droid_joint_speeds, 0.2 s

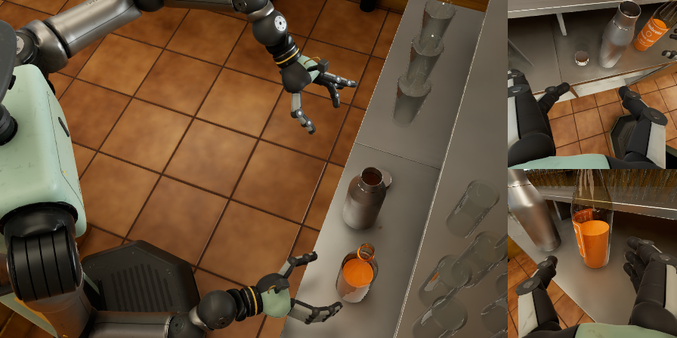R joints -13 -1 29 131 -36 -36 111, 554 -349 987, 97 -2 -24, -2 -100 0, 106, tips 0 -65 145, 23 59 147, 0 59 147, -23 58 147. L joints 85 29 -69 82 -64 0 172, 691 -3 1098, 35 -61 -71, -86 -52 3, 76, tips 0 51 145, 23 -100 132, 0 -43 147, -23 -100 132. Torso joints 740. Camera 339 -655 2117, 13 48 -87, 95 -32 -3

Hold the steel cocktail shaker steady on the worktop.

[-0.10, -0.40, -0.35, 0.17, 0.27, -0.17, -0.51, 0.16, 0.000, 0.007, 0.000, 0.000, 0.000, 0.000, 0.000, 0.000, 0.000, 0.000, 0.000, 0.000, -0.20, -0.53, 0.14, -0.64, -0.03, -0.57, -0.01, 0.42, 0.000, -0.012, 0.000, 0.000, -0.005, -0.001, 0.000, 0.000, 0.000, 0.000, -0.005, -0.001, 0.003]
